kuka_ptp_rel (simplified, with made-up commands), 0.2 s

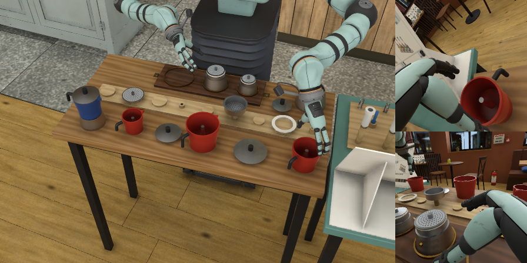R joints 10 44 -35 140 31 -51 91, 359 -55 888, 6 78 -62, 99 4 15, 81, tips 13 -14 101, 18 90 104, 3 93 103. L joints 72 60 -62 77 74 -90 104, 646 355 908, 0 0 -100, -77 -64 1, 81, tips 13 16 101, 18 -94 101, 3 -95 103. Torso joints 225. Base. Camera 1501 291 1788, -66 -20 -73, -28 96 -1

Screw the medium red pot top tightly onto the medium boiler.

R: PTP_REL {A1 -6.16, A2 -3.04, A3 2.23, A4 -1.59, A5 -3.93, A6 6.86, A7 0.68}
L: PTP_REL {A1 0.01, A2 -0.22, A3 0.00, A4 -0.43, A5 -0.14, A6 0.21, A7 -0.26}
